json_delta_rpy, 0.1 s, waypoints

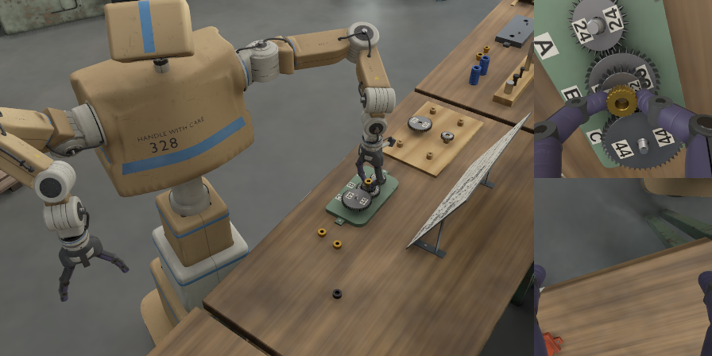R 316 -354 237, 0 0 -100, 0 100 0, 126, tips 0 -74 146, 0 74 147. L 269 489 66, 0 0 -100, 100 6 0, 19, tips 0 17 146, 0 -18 146. Base. Camera 1239 -347 1308, -65 33 -69, 50 86 -6

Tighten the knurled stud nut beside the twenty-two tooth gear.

{"right": {"position": {"x": -0.2, "y": -0.7, "z": -0.1}, "rotation": {"roll": 0.1, "pitch": 0.0, "yaw": 0.0}}, "left": {"position": {"x": -1.2, "y": 0.9, "z": 1.1}, "rotation": {"roll": 0.3, "pitch": 0.1, "yaw": -39.7}, "grip": 0.04, "thumb": {"thumb_x": 0.0, "thumb_y": -18.9, "thumb_z": -8.5}, "index": {"index_x": 0.0, "index_y": 25.3, "index_z": -12.3}}, "base": {"forward": 0.0, "left": 0.0, "turn_left": 0.1}}
